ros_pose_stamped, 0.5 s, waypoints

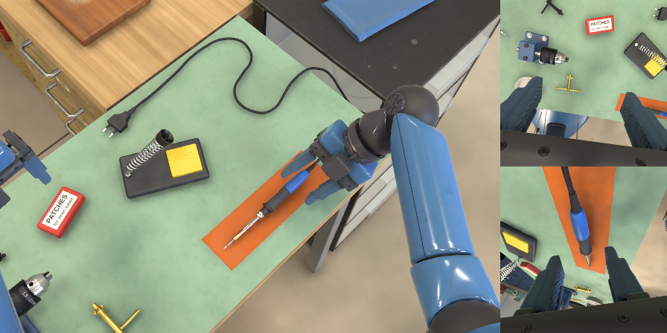R 479 -395 69, 35 52 -78, -90 -3 -43, 50. L 647 -40 311, 10 -5 -99, 2 -100 5, 94. Camera 282 -67 867, 31 -33 -89, -72 -70 0
right_pose: {position: {x: 0.4789, y: -0.3951, z: 0.0688}, orientation: {x: -0.718, y: 0.611, z: 0.036, w: 0.333}}
right_gripper: {position: 0.0499}
left_pose: {position: {x: 0.6465, y: -0.0399, z: 0.3107}, orientation: {x: 0.998, y: 0.011, z: 0.052, w: 0.024}}
left_gripper: {position: 0.0940}

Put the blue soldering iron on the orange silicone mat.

right_pose: {position: {x: 0.4481, y: -0.4197, z: 0.1298}, orientation: {x: -0.718, y: 0.610, z: 0.038, w: 0.334}}
right_gripper: {position: 0.0505}
left_pose: {position: {x: 0.6467, y: -0.0398, z: 0.3107}, orientation: {x: 0.998, y: 0.011, z: 0.052, w: 0.024}}
